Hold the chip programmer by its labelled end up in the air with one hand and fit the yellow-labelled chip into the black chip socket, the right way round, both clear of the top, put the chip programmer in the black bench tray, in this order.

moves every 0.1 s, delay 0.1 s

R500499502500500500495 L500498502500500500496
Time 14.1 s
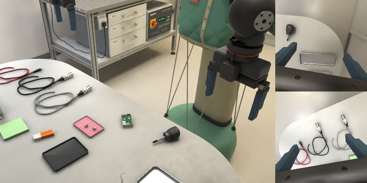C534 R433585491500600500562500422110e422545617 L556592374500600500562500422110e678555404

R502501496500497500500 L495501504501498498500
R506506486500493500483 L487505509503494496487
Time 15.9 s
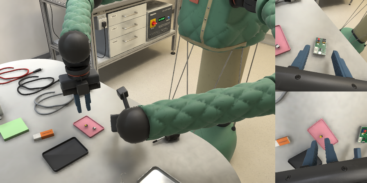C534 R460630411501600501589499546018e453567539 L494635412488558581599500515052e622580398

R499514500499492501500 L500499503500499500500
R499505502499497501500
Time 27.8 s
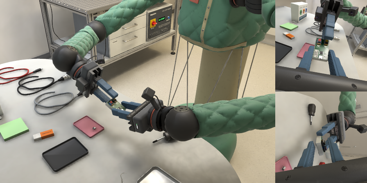C534 R483615412574538445530407477032e448617566 L487618406422523558560500580034e653592401

R485476534 L477503487497493494500e474507498
R488474537 L462505478494489491500e462497495
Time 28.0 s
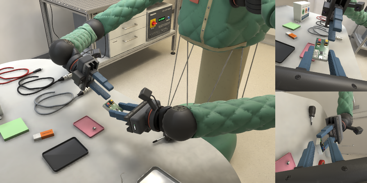C534 R479611418574538445530407477032e445617570 L483619404421525556557500582034e651594401

R493474534 L452507471492486488500e450484492
R496481525 L448508468493484486500e443476492
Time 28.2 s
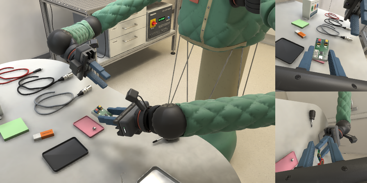C534 R477604427574538445530407477032e440615580 L472621397418536545548500588034e640591399

R498487516 L448511466493483486500e439474494
R500493508 L453519469494485487500e440478498
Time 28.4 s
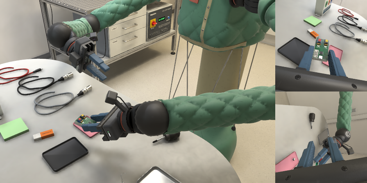C534 R476602430574538445530407477032e439614583 L460624389418546533537499593034e629585398

L463525476495487488500
L481525488497492492500
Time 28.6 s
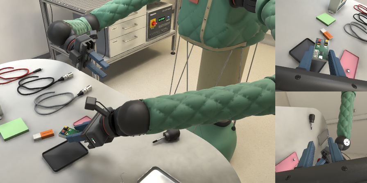C534 R476601431574538445530407477032e439614583 L451630384420555524529499596034e619580398

L496519497498496497500
L501511501
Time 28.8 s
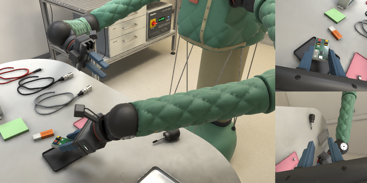C534 R476601431575538445530407477032e439614583 L450634382421557522526499597034e617580398

R501498502
hold
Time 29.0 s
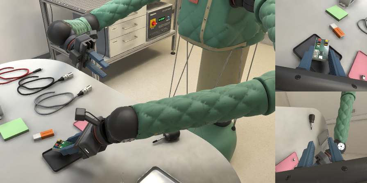C534 R477601431574538445530407477032e439614583 L450635383420557521525500597034e617581398

L500498502
hold
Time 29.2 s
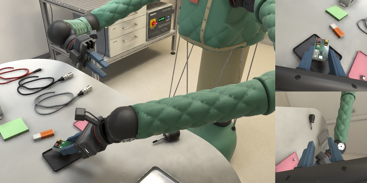C534 R476601431574538445530407477032e439614583 L450635383421557521525500597034e616581398

hold
L501497501
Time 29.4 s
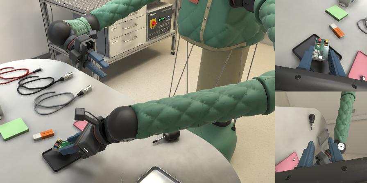C534 R476601431575538445530407477032e439614583 L450636383421557521525500597034e616581398

R501498501 L501497501
hold
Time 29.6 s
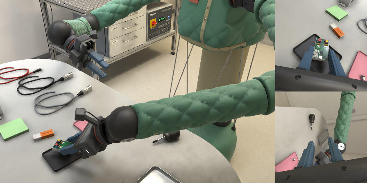C534 R477601431575538445530407477032e439614583 L450635383421557521525500597034e617581398

hold
L500504500
